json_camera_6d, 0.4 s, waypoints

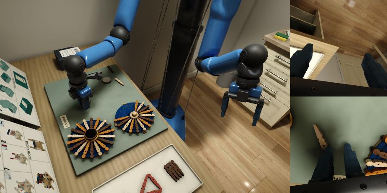R -279 39 818, -7 70 71, 75 51 -42, 23. L 341 76 651, -2 93 38, 80 24 -54, 94. Base. Camera 693, 8 -69 -72
{"right": {"position": [-0.279, 0.039, 0.818], "rotation": [0.661, -0.501, 0.558, 0.746, 0.513, -0.424], "gripper": 0.023}, "left": {"position": [0.341, 0.076, 0.651], "rotation": [0.594, -0.293, 0.749, 0.804, 0.238, -0.545], "gripper": 0.094}, "base": [0.000, 0.000, 0.000]}

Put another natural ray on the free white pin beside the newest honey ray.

{"right": {"position": [-0.304, 0.038, 0.832], "rotation": [0.523, -0.579, 0.626, 0.849, 0.423, -0.318], "gripper": 0.023}, "left": {"position": [0.341, 0.076, 0.651], "rotation": [0.595, -0.293, 0.749, 0.804, 0.238, -0.545], "gripper": 0.094}, "base": [0.000, 0.000, 0.000]}
